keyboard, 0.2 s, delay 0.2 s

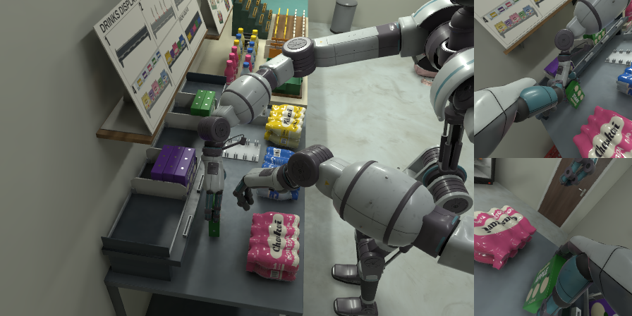R -25 956 839, 0 100 0, -7 0 -100, 110, tips 22 -8 153, 30 124 155, 6 120 155. L 102 782 679, 0 100 -2, 88 -1 -47, 0, tips 68 -106 91, 30 -90 155, 6 -90 155. Base. Camera 1089, 3 67 74, 100 -5 0

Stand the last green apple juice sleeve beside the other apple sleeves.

R> d7 r3 w11 q7 x15
